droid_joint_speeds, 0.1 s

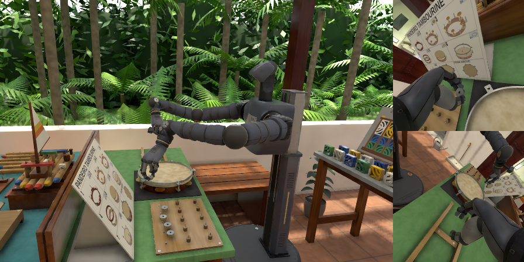R joints 72 33 -47 61 97 -103 -74, 597 -225 128, 0 0 -100, -20 98 0, 38, tips 15 20 124, 24 73 125, 6 73 125, -10 40 66, -22 39 59. L joints 93 37 -96 84 56 -87 92, 657 259 100, 0 0 -100, -73 -69 0, 16, tips 15 -31 124, 23 -61 125, 6 -64 125, -10 -43 56, -22 -42 51. Torso joints 609. Base. Camera 652 1300 581, -17 -95 -26, -99 17 4

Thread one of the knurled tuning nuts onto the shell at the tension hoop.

[-0.01, 0.01, 0.00, 0.02, 0.00, 0.00, 0.00, 0.60, 0.000, 0.000, 0.000, 0.000, 0.000, 0.000, 0.000, 0.000, 0.000, 0.000, 0.000, 0.000, 0.000, 0.000, 0.000, -0.06, -0.69, 0.11, -0.47, 0.01, -0.32, 0.30, 0.99, 0.000, 0.000, 0.000, 0.000, 0.000, 0.000, 0.000, 0.000, 0.000, 0.000, 0.000, 0.000, 0.000, 0.000, 0.000, 0.002, 0.000, 0.000, 0.00]
